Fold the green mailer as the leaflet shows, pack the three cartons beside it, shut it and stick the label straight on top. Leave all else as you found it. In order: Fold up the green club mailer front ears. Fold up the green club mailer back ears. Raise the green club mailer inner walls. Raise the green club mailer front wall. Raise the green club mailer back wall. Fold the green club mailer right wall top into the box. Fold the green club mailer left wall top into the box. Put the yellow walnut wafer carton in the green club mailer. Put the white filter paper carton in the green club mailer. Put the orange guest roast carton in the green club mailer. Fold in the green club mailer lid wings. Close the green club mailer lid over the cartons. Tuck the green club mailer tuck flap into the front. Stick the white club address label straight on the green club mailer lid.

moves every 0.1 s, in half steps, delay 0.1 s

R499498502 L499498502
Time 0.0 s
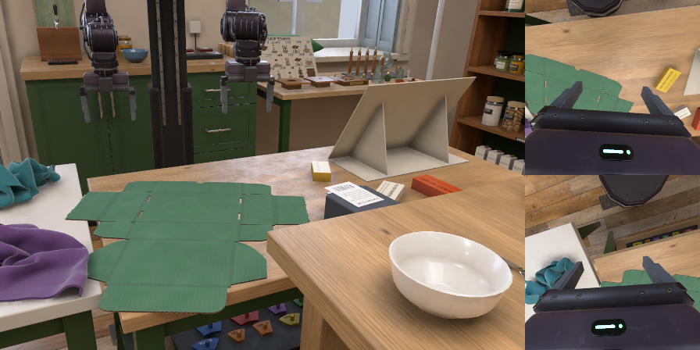C523 R398588550500600500596500526110e365533635 L493578544500600500596500526110e479530633

B503502498
B509506494
B518512488
B528517482
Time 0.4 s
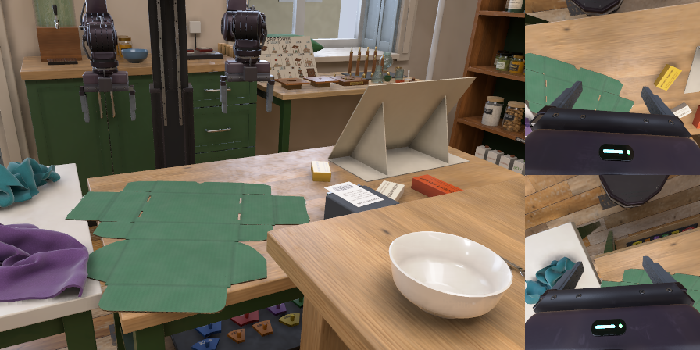C523 R398588549500600500597500525110e366533634 L493577542500600500597500525110e480529631

B536522476
B541526473
B546528470
L500498504 B548529469
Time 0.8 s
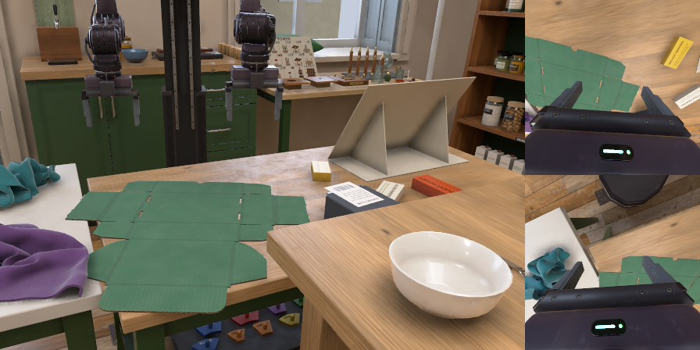C523 R405588536500600500598500518110e378533625 L499578522500600500598500518110e491529614

B548529468
B546529469
B543527471
B538524475
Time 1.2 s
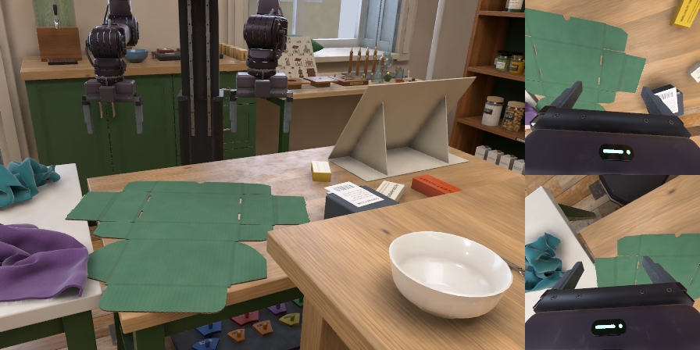C523 R411588521500600500600500508110e392533612 L503578497500600500600500508110e504529590

B532519479
B524514484
B515509490
hold
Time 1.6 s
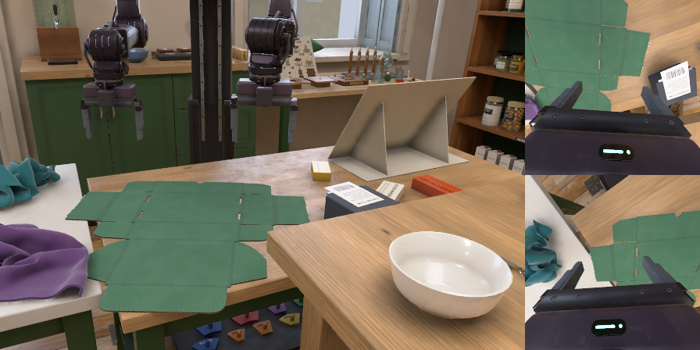C523 R414588510500600500600500502110e401533602 L504578482500600501600500502110e511530573

hold
hold
R500500502
hold
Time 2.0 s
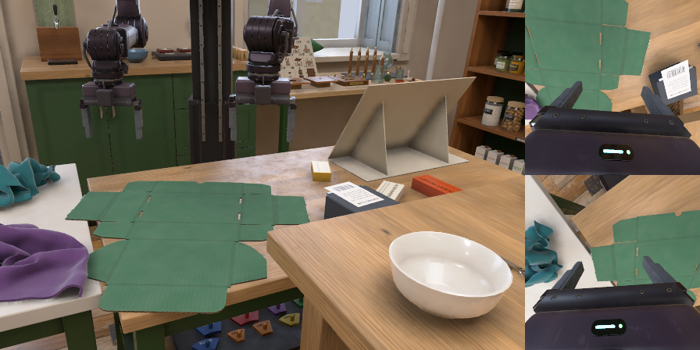C523 R413588511500600500600500502110e402533601 L503577483500600500600500502110e512530572

hold
hold
hold
hold
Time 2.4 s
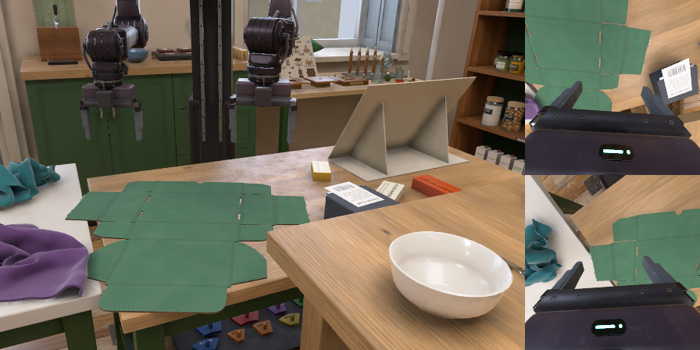C523 R414589510500600500600500502110e402533601 L504578481500600500600500502110e512529571

hold
R500500502 L500500502
R500510500e501510494 L500510500e501508494
R500526500e501528494 L502524500e501526496
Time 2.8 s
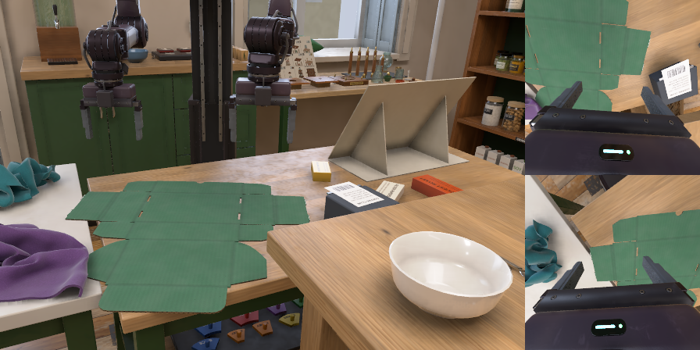C523 R413589511500600500600500502110e402533601 L504578482500600500600500502110e512530571

R502538502e501540496 L502538502e501538496
R502540502e501542496 L500542502e501540496
R500536502e501540496 L500536502e499538496
R500524502e501530496 L500524502e499528496
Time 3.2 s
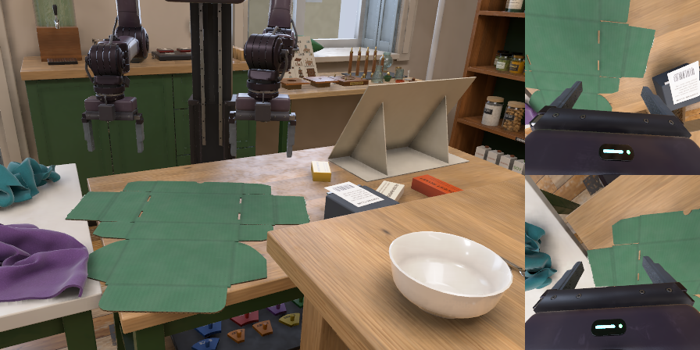C523 R414597510500600500600500502110e402540601 L504587481500600500600500502110e512537571

R500508502 L500508502
hold
hold
hold
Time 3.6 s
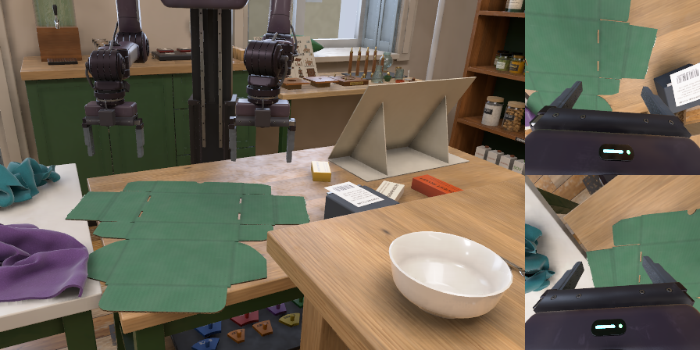C523 R413600510500600500600500502110e402544601 L504589481500600500600500502110e512541571

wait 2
L498496498498500500500
L496488487492500497500
L493478474487498494500
L486470463481498490500
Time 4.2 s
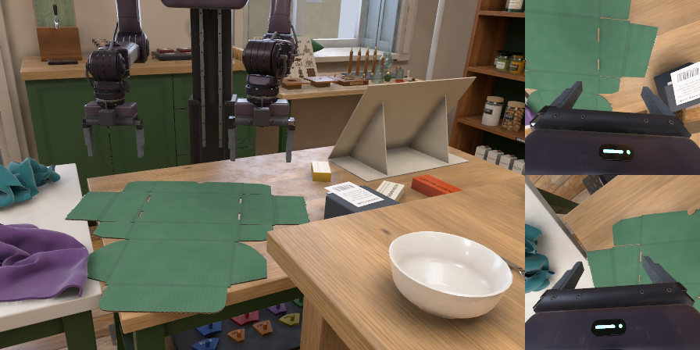C523 R413600510500600500600500502110e402544601 L503588480501600498600499502110e513540571

L478462455477498490500
L473456450472500489500
L464456451469500490500
L458456454467500492500e539482464
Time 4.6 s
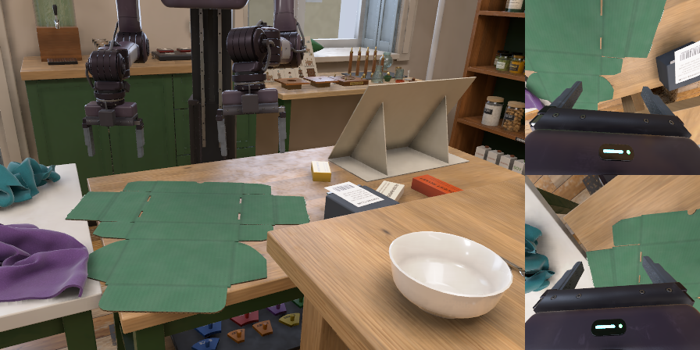C523 R413600510500600500600500502110e402544601 L499580470509598481600491504110e519539567

L450460460467502494500e543478463
L448470474468506498500e547476466
L448484486469508502500e552474471
L451502501475512506500e558470474
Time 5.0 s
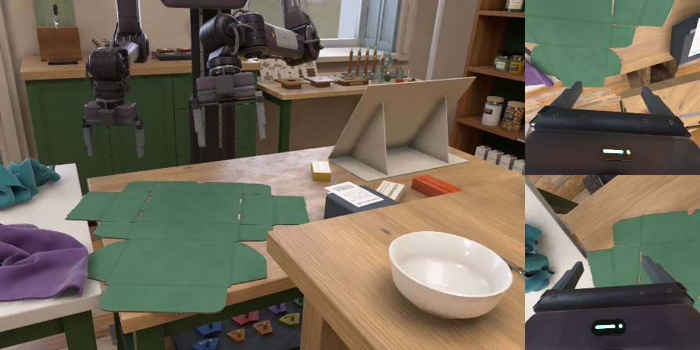C523 R413600510500600500600500502110e402544601 L488572461514589457599487505110e528535559

L458524521482518511500e563466477
L473550546493522515500e572462483
L495574574509522516500e573456489
L520590599523516516500e570454495
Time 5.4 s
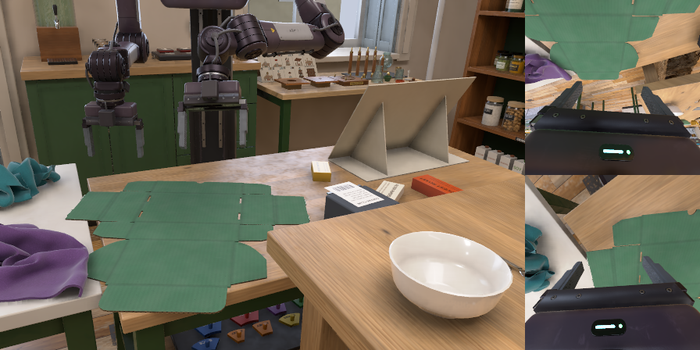C523 R413600510500600500600500502110e402545601 L479578465502583444600494494110e543527555

L543592618536508515500e567454500
L565588632543502510500e560456503
L577576634546496504500e552458505
L580560627545490500500e541464508
